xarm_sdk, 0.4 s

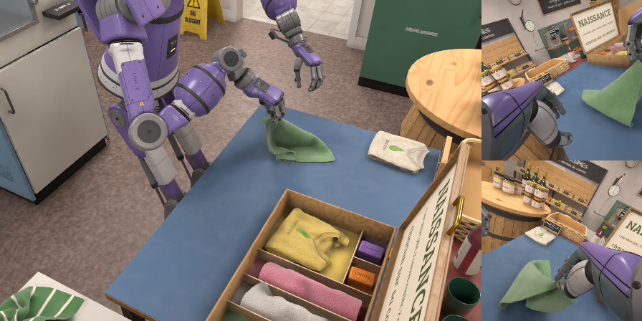R 407 -28 955, 12 19 -98, 99 5 13, 0, tips 14 46 122, 22 56 126, 4 55 125, -13 49 122. L 419 211 926, 10 -28 -96, -95 27 -18, 35, tips 15 -22 124, 21 -72 125, 4 -72 125, -12 -73 121. Base. Camera 787 -1004 1699, -33 67 -66, 89 45 0
right.set_servo_cartesian([406.6, -27.5, 954.5, 172.4, -10.2, 94.0])
right.set_gripper_position(0)
right.move_thumb(14.1, 46.1, 121.7)
right.move_index(21.9, 56.1, 125.9)
right.move_middle(4.3, 55.4, 125.1)
right.move_ring(-13.0, 49.4, 121.9)
left.set_servo_cartesian([419.5, 210.8, 926.2, -169.5, -13.7, -108.3])
left.set_gripper_position(306)
left.move_thumb(14.6, -22.3, 124.4)
left.move_index(20.9, -71.6, 125.2)
left.move_middle(4.1, -72.1, 125.1)
left.move_ring(-12.4, -72.7, 121.5)
base.move(0.0, 0.0, 0.0)

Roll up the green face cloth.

right.set_servo_cartesian([406.2, -67.4, 927.2, 173.0, -9.8, 93.1])
right.move_thumb(20.5, 79.1, 100.4)
right.move_index(19.4, 30.4, 112.8)
right.move_middle(5.0, 41.3, 118.1)
right.move_ring(-12.9, 50.1, 122.0)
left.set_servo_cartesian([419.5, 210.8, 926.1, -169.5, -13.7, -108.3])
left.set_gripper_position(308)
left.move_thumb(14.7, -22.1, 124.4)
left.move_index(20.9, -71.7, 125.2)
left.move_middle(4.1, -72.1, 125.0)
left.move_ring(-12.4, -72.2, 121.4)
base.move(0.1, -0.1, 0.0)
